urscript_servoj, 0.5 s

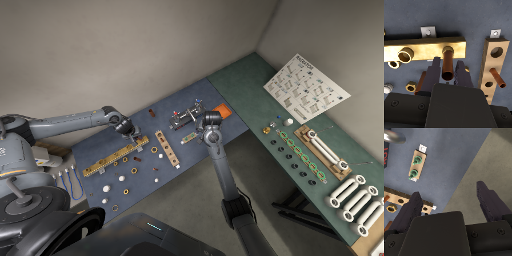R joints 19 -9 -37 84 17 -106 22, 462 33 231, 0 0 -100, 0 -100 0, 94. L joints 37 73 -79 100 -52 -20 149, 317 439 122, 0 0 -100, 65 -76 0, 27. Torso joints 636. Base. Head 22 69. Camera 212 21 943, 34 14 -93, 37 -93 0
servoj([0.3390, -0.1643, -0.6532, 1.4703, 0.2944, -1.8486, 0.3832]) # right
rq_move(0) # right
servoj([0.6455, 1.2734, -1.3710, 1.7396, -0.9046, -0.3456, 2.5940]) # left
rq_move(182) # left
set_torso([0.636])
set_base([0.000, 0.000, 0.0000])
set_head([0.3824, 1.1992])

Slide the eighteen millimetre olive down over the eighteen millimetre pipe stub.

servoj([0.6792, 1.3650, -1.3334, 1.8557, -0.9860, -0.3247, 2.5892]) # left
set_base([0.000, 0.000, -0.0003])
set_head([0.3845, 1.1991])
